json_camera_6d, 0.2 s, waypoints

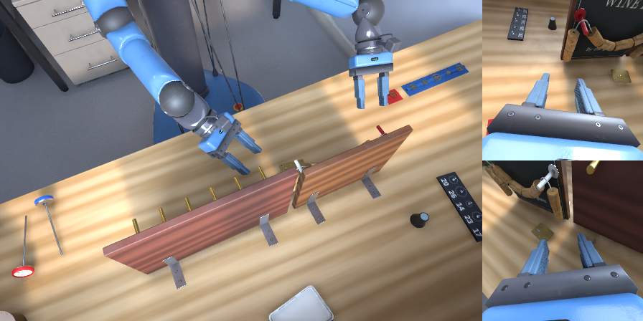R 20 -2 781, 71 59 38, -45 80 -39, 55. L 343 -152 840, 13 97 20, -99 13 -2, 49. Base. Camera 811, -4 -45 -89
{"right": {"position": [0.020, -0.002, 0.781], "rotation": [0.535, -0.107, -0.838, -0.451, 0.803, -0.390], "gripper": 0.055}, "left": {"position": [0.343, -0.152, 0.840], "rotation": [0.045, 0.200, -0.979, -0.991, 0.133, -0.019], "gripper": 0.049}, "base": [0.000, 0.000, 0.000]}

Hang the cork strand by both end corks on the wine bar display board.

{"right": {"position": [0.006, -0.031, 0.760], "rotation": [0.535, -0.107, -0.838, -0.451, 0.803, -0.390], "gripper": 0.087}, "left": {"position": [0.335, -0.185, 0.821], "rotation": [0.045, 0.201, -0.979, -0.991, 0.133, -0.019], "gripper": 0.087}, "base": [0.000, 0.000, 0.000]}
